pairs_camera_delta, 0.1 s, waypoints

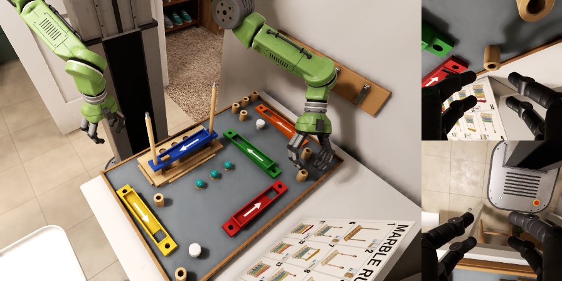R -330 -28 825, -13 59 80, 67 -54 51, 44, tips 18 -30 147, 18 30 147, -18 30 147, -18 -30 147. L 282 69 756, -6 98 17, 100 6 2, 40, tips 18 28 146, 18 -28 147, -18 -28 146, -18 28 146. Base. Camera 1446, 6 -65 -76

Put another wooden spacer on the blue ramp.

R: position x=-1 y=+0 z=+0 rotation rx=-0.3 ry=-0.3 rz=+0.2 grip=+1 thumb thumb_x=+0 thumb_y=+0 thumb_z=+0 index index_x=+0 index_y=+0 index_z=+0 middle middle_x=+0 middle_y=+0 middle_z=+0 ring ring_x=+0 ring_y=+0 ring_z=+0 | L: position x=+0 y=+10 z=+4 rotation rx=+0.1 ry=+0.2 rz=+0.3 grip=+1 thumb thumb_x=+0 thumb_y=+0 thumb_z=+0 index index_x=+0 index_y=+0 index_z=+0 middle middle_x=+0 middle_y=+0 middle_z=+0 ring ring_x=+0 ring_y=-1 ring_z=+0 | base forward=+0 left=+0 turn_left=+0.0
